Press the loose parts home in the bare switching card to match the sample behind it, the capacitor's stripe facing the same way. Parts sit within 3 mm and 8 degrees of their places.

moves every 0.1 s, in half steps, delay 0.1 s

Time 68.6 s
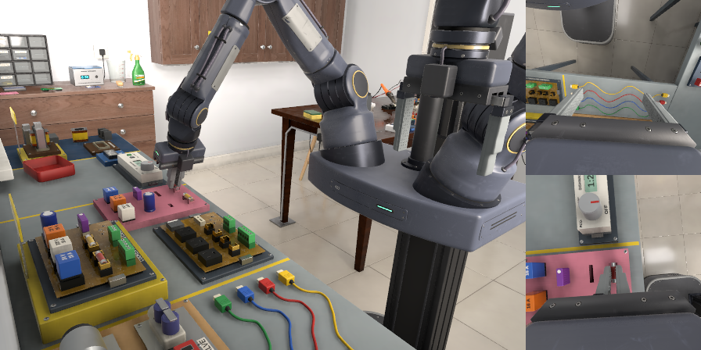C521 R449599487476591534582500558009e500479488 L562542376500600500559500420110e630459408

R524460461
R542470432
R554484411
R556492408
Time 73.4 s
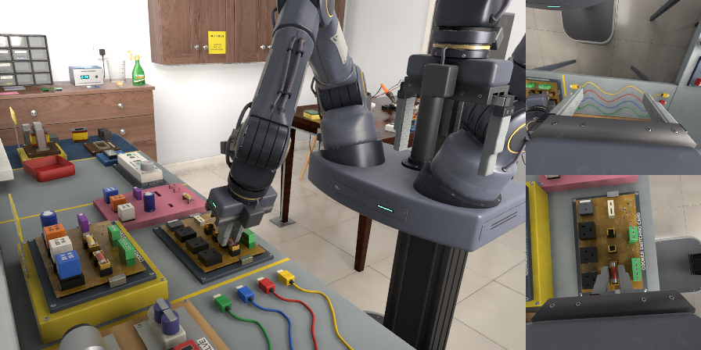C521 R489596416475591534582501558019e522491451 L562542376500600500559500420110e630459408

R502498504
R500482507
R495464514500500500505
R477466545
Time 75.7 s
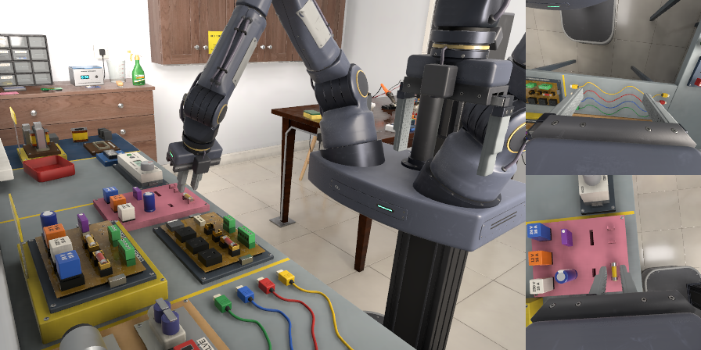C521 R460594471475591534582500558024e507476481 L562542376500600500559500420110e629459408

hold
hold
R501510503
R499522504
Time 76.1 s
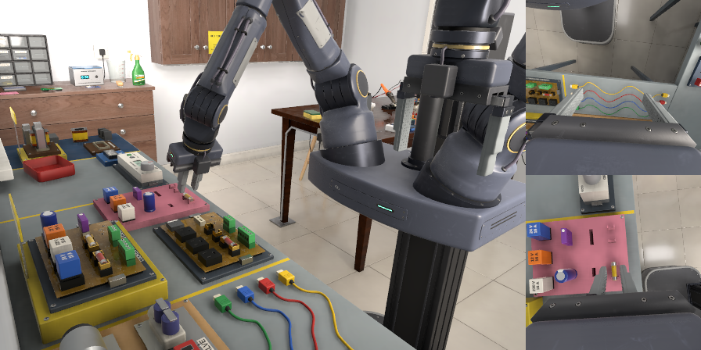C521 R461594471475591534582500558024e508476481 L562542376500600500559500420110e629459408

R499524504
R501516503
R500506500
hold
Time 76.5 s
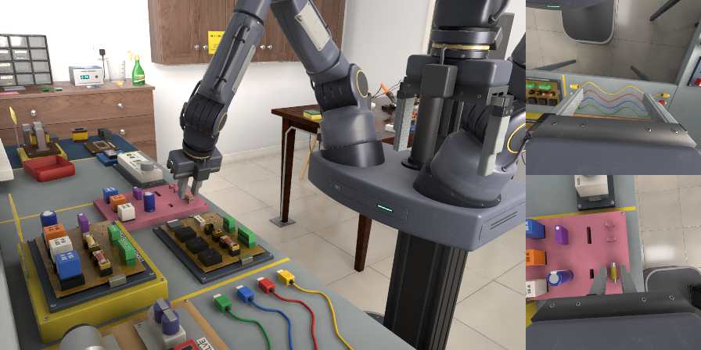C521 R460598471475591535582500558024e506478479 L562542376500600500559500420110e629459408

R502500501
R502500501500500500476
hold
hold
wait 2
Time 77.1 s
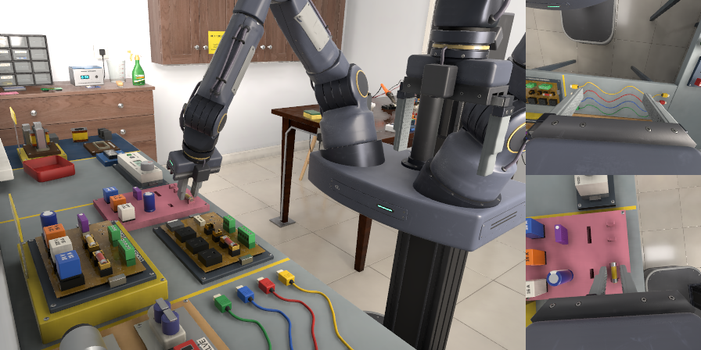C521 R460599471475590535582500558018e506479479 L562542376500600500559500420110e630459408

hold
hold
hold
R501480498
R507464490
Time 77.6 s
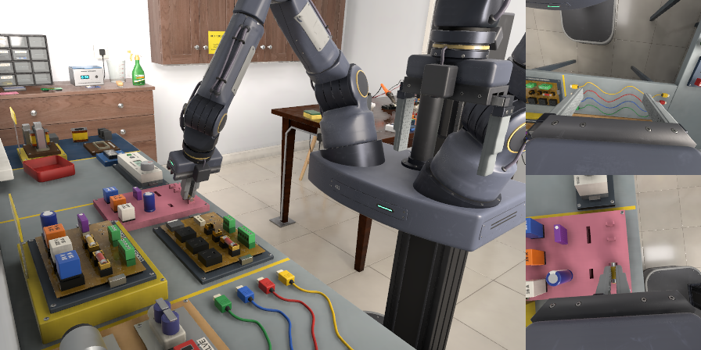C521 R460598471475590535582500558009e506479479 L562542376500600500559500420110e629459408

R522460462
R535470432
R544482411
R547490406
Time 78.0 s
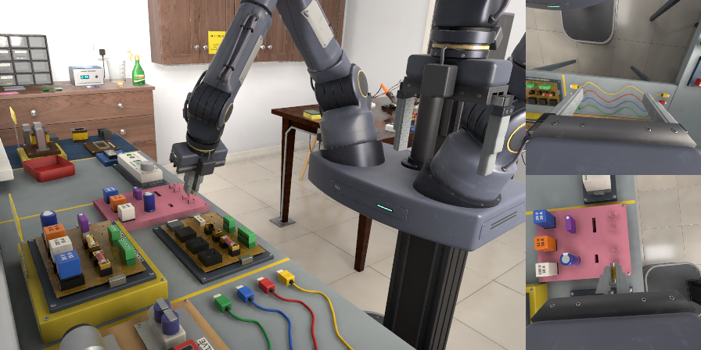C521 R464592464475591534582501558009e510476479 L562542376500600500559500420110e629459408

R549496405
R547498406
R547502406
R544504411e525528447
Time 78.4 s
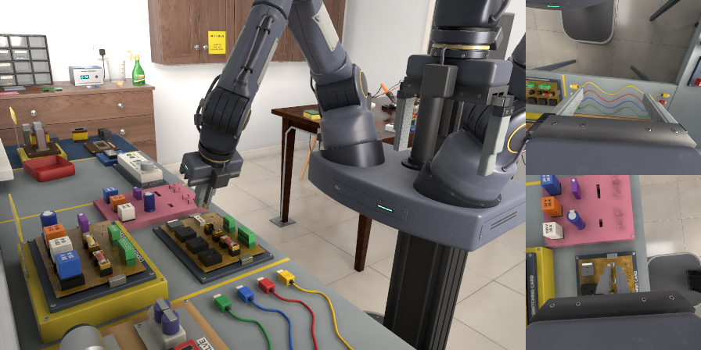C521 R473591444475590535582500558009e514479469 L562542376500600500559500420110e629459408

R534510433e521526456
R521514459
R510510482
hold
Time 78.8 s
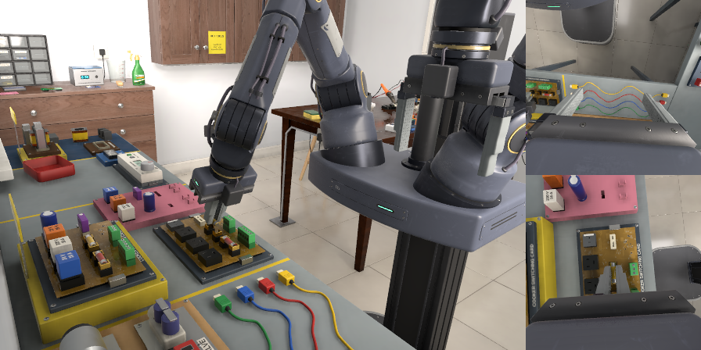C521 R480593428475590535582500558009e518484460 L562542376500600500559500420110e630459408

R501498503
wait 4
R499498504
hold
hold
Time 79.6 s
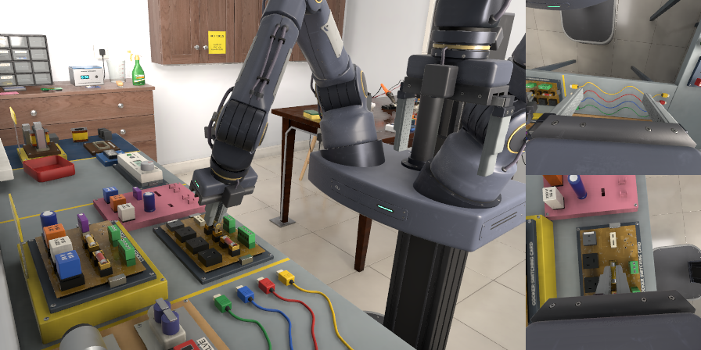C521 R480593428475590535582500558009e518485459 L562542376500600500559500420110e630459408

hold
R502502501
R502504501
R501506503
R499510502
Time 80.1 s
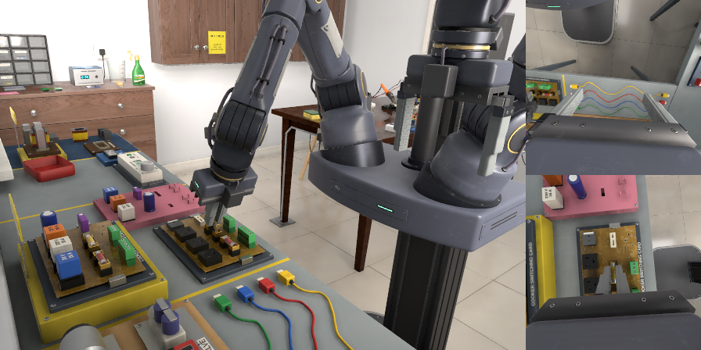C521 R480594428475590535582500558009e518485459 L562542376500600500559500420110e630459408

R501516503
R501522503
R499526504
R499532504
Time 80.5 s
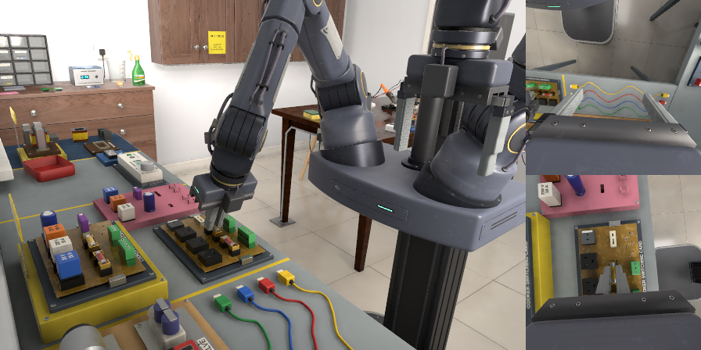C521 R480596428475590535582501558009e517486458 L562542376500600500559500420110e630459408

R499530504
R499526504
R499512504
R501498503
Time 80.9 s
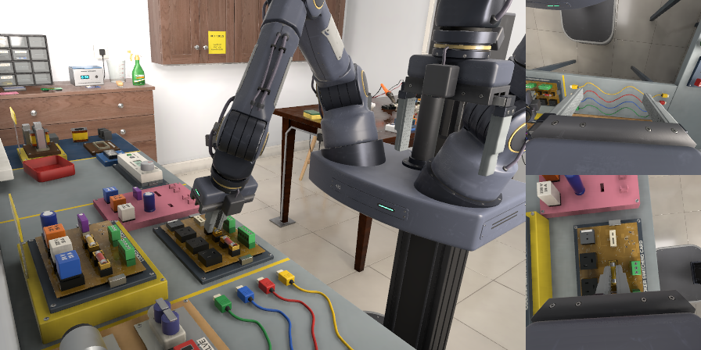C521 R480597428474590535582501558009e517487457 L563542376500600500559500420110e629459408

R501496503
hold
hold
hold
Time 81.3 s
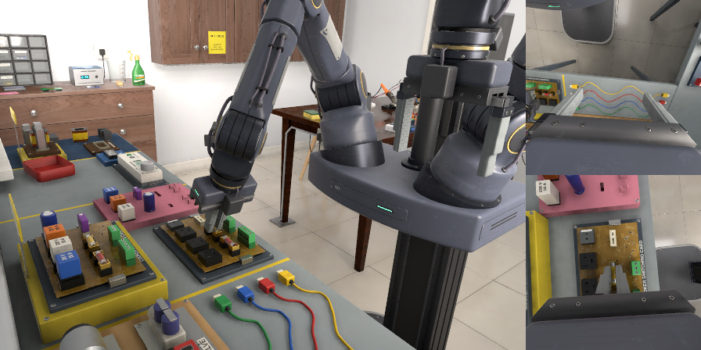C521 R480597428475590535582500558009e517487457 L562542376500600500559500420110e629459408

R501496503500500500510
hold
hold
hold
hold
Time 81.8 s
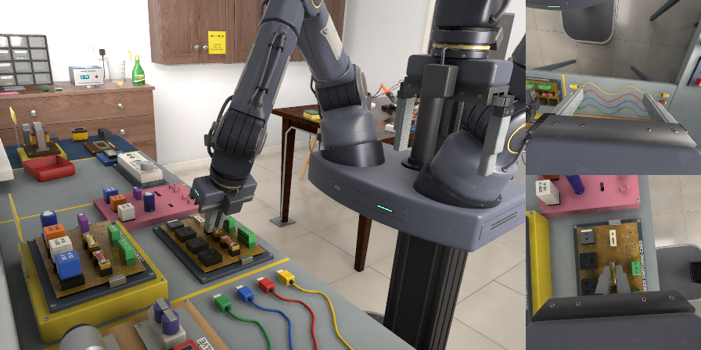C521 R480597429475590535582500558017e517487458 L562542376500600500559500420110e630459408

hold
R502496501
R501480503498500499500
R494464508497500498507
R468460529492500494500
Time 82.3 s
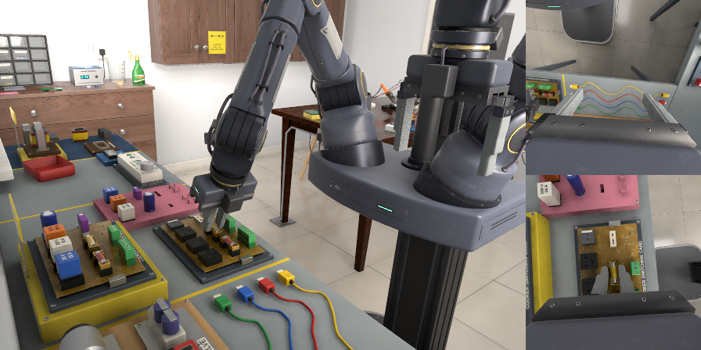C521 R480596429475590535582500558019e517486458 L562542376500600500559500420110e630459408

R443470551488500492500
R425482567485500490500
R423492569484498489500
R421496569484500489500
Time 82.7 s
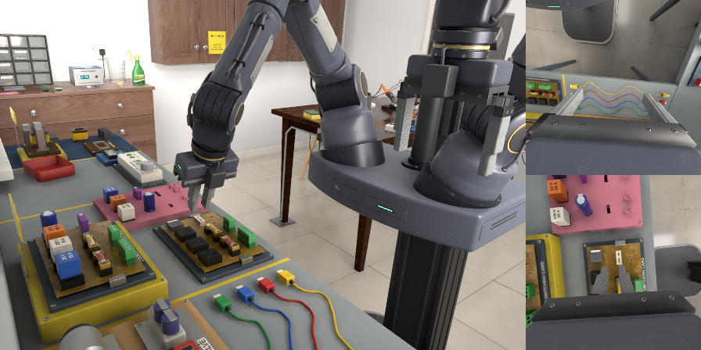C521 R470589437480594528582500558019e511480470 L562542376500600500559500420110e630459408

R423500569485500490500
R421500569485500490500
R421500569484500489500
R422500568484500489500
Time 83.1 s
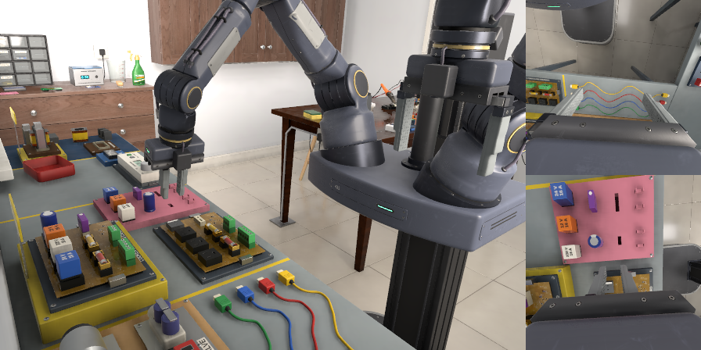C521 R454589451488598517581500558026e500480486 L562542376500600500559500420110e630459408

R420500571485500490500
R423504569485500490500
R430508563485500490500
R447516549488500492500
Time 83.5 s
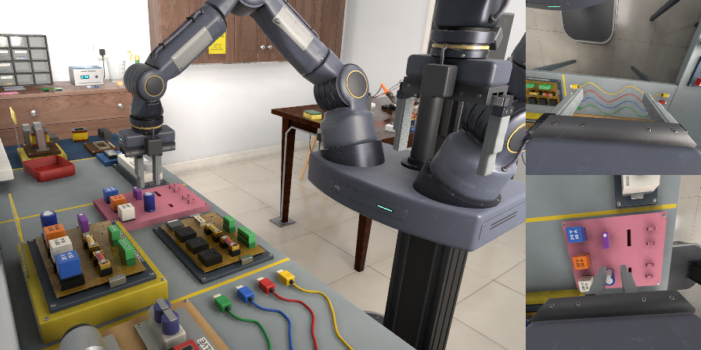C521 R438589465495600506581500558026e492484500 L562542376500600500559500420110e630459408

R465520529492500494500
R488516511
R497506505
hold
